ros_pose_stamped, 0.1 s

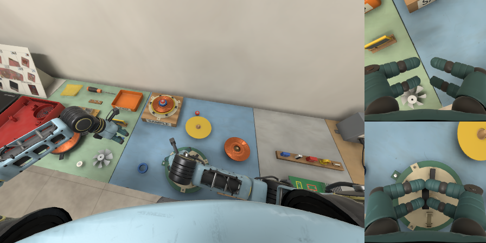R 312 -3 87, 45 3 -89, 31 -94 12, 0, tips 19 -7 108, 19 7 108, -19 10 110, -19 -9 110. L 435 262 115, 26 -23 -94, -65 -76 0, 14, tips 19 15 109, 19 -15 109, -19 -16 109, -19 16 109. Base. Head -4 57. Camera 122 -3 672, 54 -4 -84, -6 -100 0
right_pose: {position: {x: 0.3120, y: -0.0029, z: 0.0868}, orientation: {x: 0.959, y: 0.169, z: 0.228, w: 0.023}}
right_gripper: {position: 0.0000}
right_thumb: {thumb_x: 0.0186, thumb_y: -0.0068, thumb_z: 0.1083}
right_index: {index_x: 0.0186, index_y: 0.0070, index_z: 0.1079}
right_middle: {middle_x: -0.0186, middle_y: 0.0099, middle_z: 0.1095}
right_ring: {ring_x: -0.0186, ring_y: -0.0094, ring_z: 0.1096}
left_pose: {position: {x: 0.4347, y: 0.2616, z: 0.1154}, orientation: {x: 0.924, y: -0.339, z: 0.164, w: 0.062}}
left_gripper: {position: 0.0140}
left_thumb: {thumb_x: 0.0186, thumb_y: 0.0151, thumb_z: 0.1090}
left_index: {index_x: 0.0186, index_y: -0.0151, index_z: 0.1090}
left_middle: {middle_x: -0.0186, middle_y: -0.0156, middle_z: 0.1089}
left_ring: {ring_x: -0.0186, ring_y: 0.0156, ring_z: 0.1089}
base: {forward: 0.0000, left: 0.0000, turn_left: 0.000}
head: {pan: -0.064, tilt: 0.995}

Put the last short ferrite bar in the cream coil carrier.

right_pose: {position: {x: 0.2576, y: -0.0382, z: 0.0726}, orientation: {x: 0.959, y: 0.148, z: 0.234, w: 0.053}}
right_thumb: {thumb_x: 0.0186, thumb_y: -0.0063, thumb_z: 0.1077}
right_index: {index_x: 0.0186, index_y: 0.0062, index_z: 0.1073}
right_middle: {middle_x: -0.0186, middle_y: 0.0068, middle_z: 0.1072}
right_ring: {ring_x: -0.0186, ring_y: -0.0063, ring_z: 0.1073}
left_pose: {position: {x: 0.4348, y: 0.2617, z: 0.1153}, orientation: {x: 0.924, y: -0.340, z: 0.163, w: 0.062}}
left_thumb: {thumb_x: 0.0186, thumb_y: 0.0159, thumb_z: 0.1090}
left_index: {index_x: 0.0186, index_y: -0.0149, index_z: 0.1090}
left_middle: {middle_x: -0.0186, middle_y: -0.0156, middle_z: 0.1088}
left_ring: {ring_x: -0.0186, ring_y: 0.0160, ring_z: 0.1088}
base: {forward: -0.0001, left: 0.0002, turn_left: 0.000}
head: {pan: -0.061, tilt: 0.996}
